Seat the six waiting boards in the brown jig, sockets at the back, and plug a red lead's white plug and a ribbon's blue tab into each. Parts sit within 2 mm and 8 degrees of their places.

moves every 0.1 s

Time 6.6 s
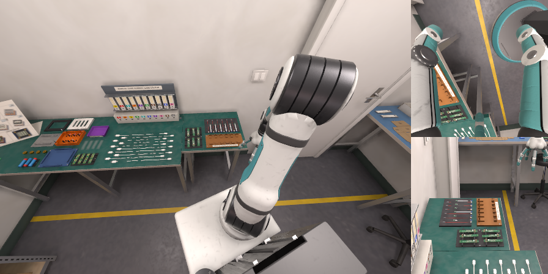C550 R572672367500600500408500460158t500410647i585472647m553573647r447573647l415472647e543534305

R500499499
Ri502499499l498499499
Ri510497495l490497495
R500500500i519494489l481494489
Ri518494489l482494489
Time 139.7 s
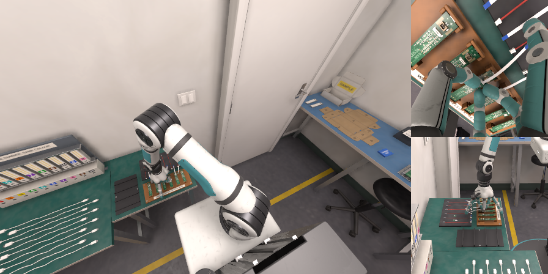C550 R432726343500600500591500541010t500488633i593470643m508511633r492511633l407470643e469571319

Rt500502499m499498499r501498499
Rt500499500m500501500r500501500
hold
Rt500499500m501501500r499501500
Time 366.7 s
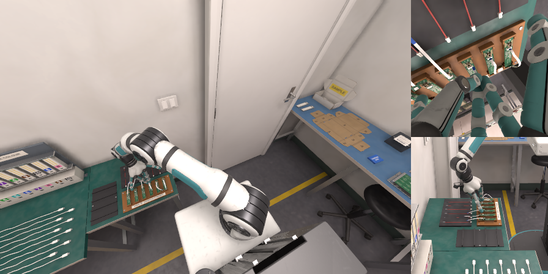C550 R412714339539587469555451432000t500494648i598468640m506503650r495503650l402468641e457595319

R500501498498500502500
R500501498498500503500
R500501498498500503500
R501500498
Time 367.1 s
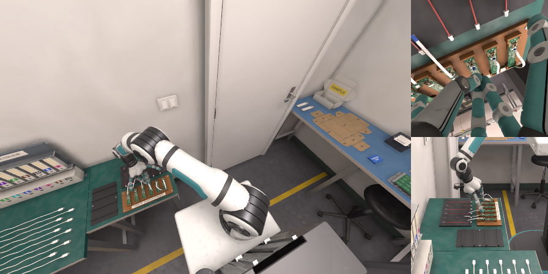C550 R411715338536587466556451433000t500494648i598468640m506503650r495503650l402468641e457595320

hold
hold
hold
hold
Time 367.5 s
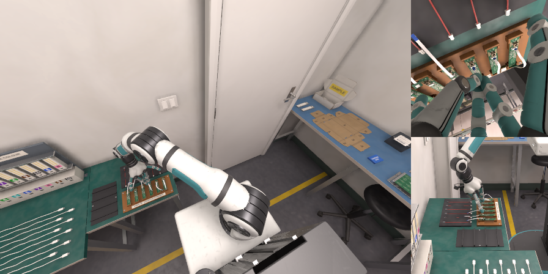C550 R411715338535587466557451434000t500494648i598468640m506503650r495503650l402468641e457595320

R501500499
hold
R502500499
R502500498
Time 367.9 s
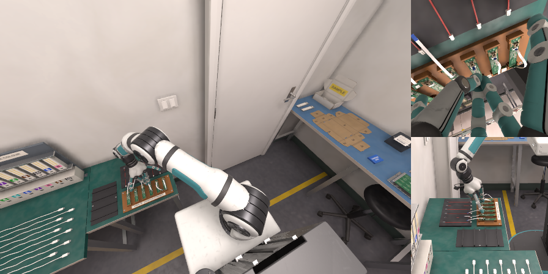C550 R411716337535587466557451434000t500494648i598468640m506503650r495503650l402468641e457595320

R502501498
hold
R502500498
R502500498
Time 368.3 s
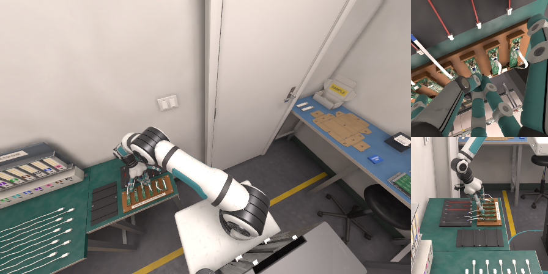C550 R411716337536587466557451434000t500494648i598468640m506503650r495503650l402468641e457595320

hold
R502500500
R501500500500500499500
R500500500501500497500
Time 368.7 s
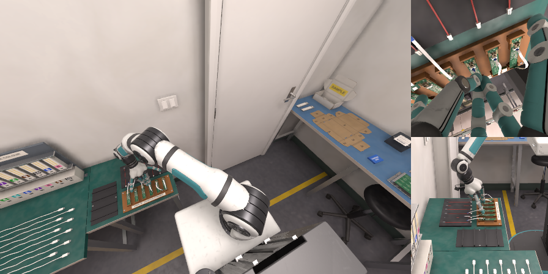C550 R412717337536587466556451434000t500494648i598468640m506503650r495503650l402468641e457596320

R499500500501500496500
R499499500500500497500
R500499500
R501499500
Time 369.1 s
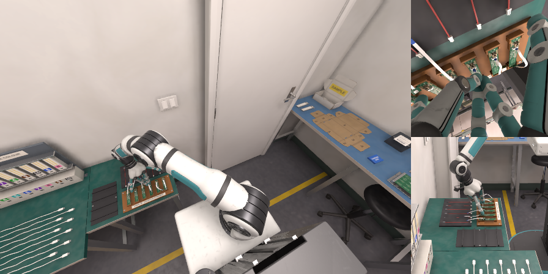C550 R411717337540585466554448433000t500494648i598468640m506503650r495503650l402468641e456599320

hold
hold
hold
hold
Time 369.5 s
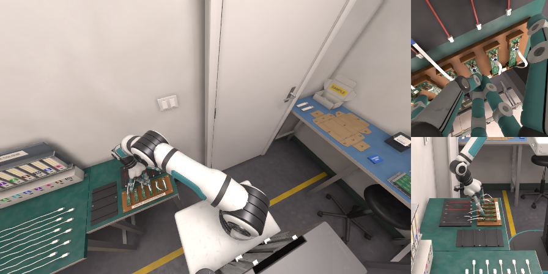C550 R411717337540585466554448433000t500494648i598468640m506503650r495503650l402468641e456599320

hold
R501497499
R501496499
R502495499
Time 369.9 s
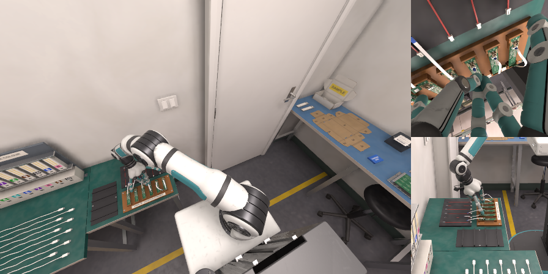C550 R411716337540585466554448433000t500494648i598468640m506503650r495503650l402468641e456599320

R502495499
R502497500501496501500
R502498500502493503500
R501498499502491504500
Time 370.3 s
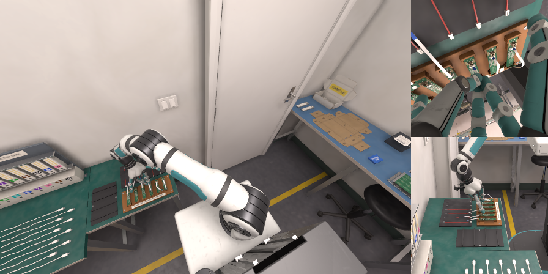C550 R411715337540586469557450435000t500494648i598468640m506503650r495503650l402468641e456596318

R501498499502491504500
hold
hold
hold
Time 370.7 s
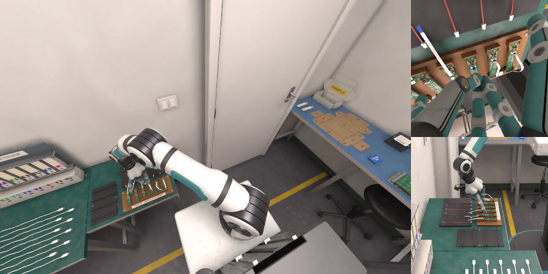C550 R411715337539588474565454440000t500494648i598468640m506503650r495503650l402468641e456594317

hold
hold
hold
hold
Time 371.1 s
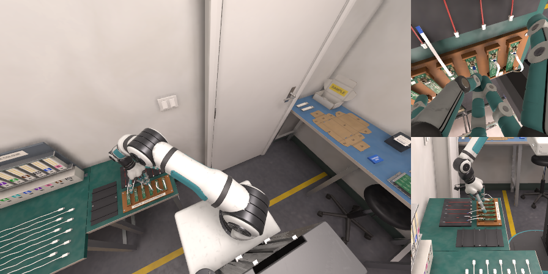C550 R411715337539588474565454440000t500494648i598468640m506503650r495503650l402468641e456594317

hold
R502500498
R502500497
R502500497
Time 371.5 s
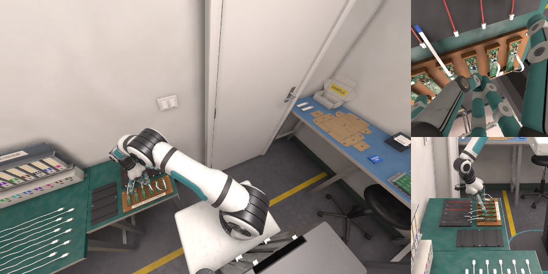C550 R411716337539588474565454440000t500494648i598468640m506503650r495503650l402468641e456594317

hold
R502500498
R502500498
R502500498
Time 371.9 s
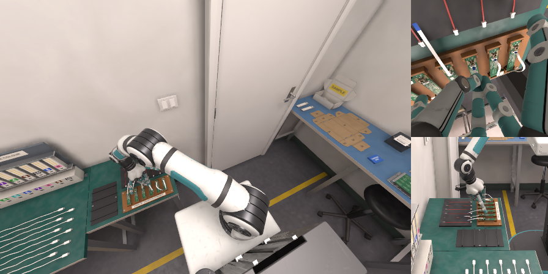C550 R411716336539588474565454440000t500494648i598468640m506503650r495503650l402468641e456594317

R502501498
R502501498
hold
R502499499
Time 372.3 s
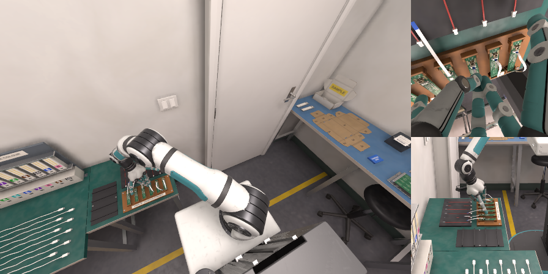C550 R412717336539588474565454440000t500494648i598468640m506503650r495503650l402468641e456594317

R501499500500500498500
R500500501501500497500
R498500500501500496500
R498499500501500496500
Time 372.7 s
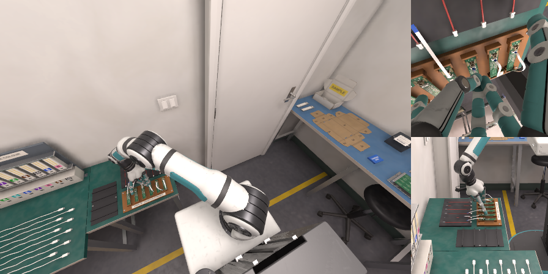C550 R411717336542587475564452439000t500494648i598468640m506503650r495503650l402468641e455597316

hold
hold
hold
hold
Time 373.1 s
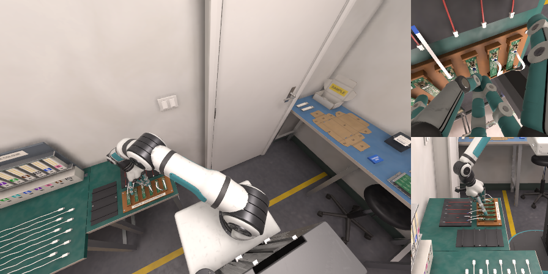C550 R411717336544586475562451439000t500494648i598468640m506503650r495503650l402468641e454598316

hold
hold
hold
hold
